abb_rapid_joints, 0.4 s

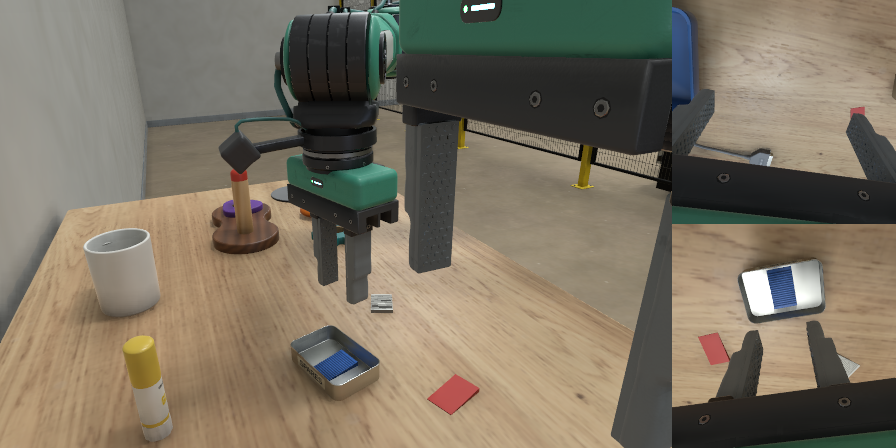R joints 88 22 -90 82 88 -89 43, 659 -72 101, 0 0 -100, 28 -96 0, 37. L joints 80 27 -57 79 75 -115 46, 683 187 226, 0 0 -100, 0 -100 0, 110. Torso joints 574. Camera 800 313 325, -31 -88 -37, -94 35 -4
T_ROB_R: MoveAbsJ [87.9,21.9,-90.1,81.6,87.8,-88.6,43.3], vmax, fine, tool0;
T_ROB_R: g_MoveTo 37.2;
T_ROB_L: MoveAbsJ [80.2,26.9,-57.4,79.1,74.7,-115.4,46.2], vmax, fine, tool0;
T_ROB_L: g_MoveTo 110.0;
Set_torso [574.2];

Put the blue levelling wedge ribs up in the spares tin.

T_ROB_R: MoveAbsJ [89.6,21.8,-89.1,81.5,89.2,-90.5,43.2], vmax, fine, tool0;
T_ROB_R: g_MoveTo 110.0;
T_ROB_L: MoveAbsJ [80.3,26.9,-57.4,79.1,74.7,-115.4,46.2], vmax, fine, tool0;
Set_torso [572.9];
